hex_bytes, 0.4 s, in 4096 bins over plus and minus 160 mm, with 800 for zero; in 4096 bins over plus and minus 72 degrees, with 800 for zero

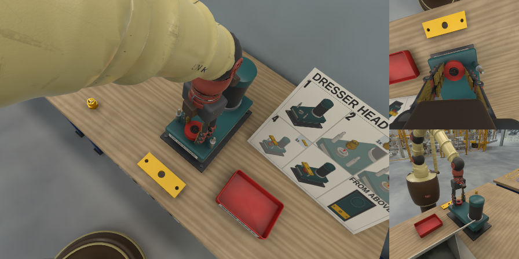R 71 530 261, 1 100 1, -63 0 78, 54. Camera 1514, 12 89 43, 99 -13 0

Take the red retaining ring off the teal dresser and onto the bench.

7F98037698018007FAAB0
